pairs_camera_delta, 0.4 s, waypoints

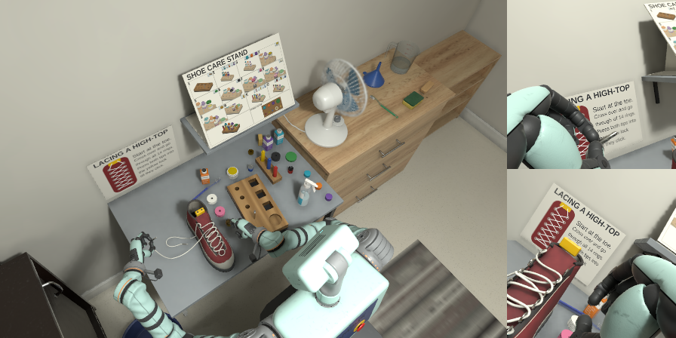R -73 230 1458, -51 27 82, -53 -85 -5, 6, tips 15 26 90, 15 53 92, 6 37 62. L -336 233 1267, 33 -17 93, 52 86 -3, 0, tips 14 -31 91, 16 -44 92, 5 -37 56. Base. Camera 1505, 3 -55 -83

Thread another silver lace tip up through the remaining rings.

R: position x=-31 y=-9 z=-8 rotation rx=+14.0 ry=-8.9 rz=+3.9 grip=+1 thumb thumb_x=+0 thumb_y=+0 thumb_z=+0 index index_x=+1 index_y=+0 index_z=+0 middle middle_x=+0 middle_y=+0 middle_z=+0 | L: position x=+22 y=+13 z=+52 rotation rx=-1.0 ry=-1.4 rz=+1.4 grip=+1 thumb thumb_x=+0 thumb_y=-3 thumb_z=-1 index index_x=+1 index_y=+3 index_z=-2 middle middle_x=+0 middle_y=+0 middle_z=+1
